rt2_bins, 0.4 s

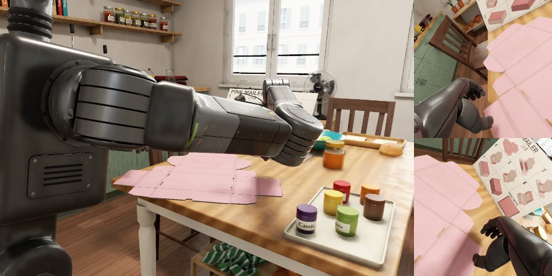R 668 -151 86, -15 -8 -98, 87 47 -17, 50, tips 15 17 124, 21 81 126, 4 84 125, -12 85 122, -27 87 109. L 474 216 87, -15 -7 -99, -87 -46 17, 51, tips 15 -17 124, 21 -82 126, 4 -84 125, -12 -85 122, -27 -87 109. Base. Camera -186 -553 353, 78 58 -22, 60 -80 1

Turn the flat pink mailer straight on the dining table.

0 129 130 108 128 128 128 96 128 128 128 128 128 128 128 128 128 128 128 128 128 128 128 129 129 108 127 128 129 98 128 128 128 128 128 128 128 128 128 128 128 128 128 128 128 128 128 128
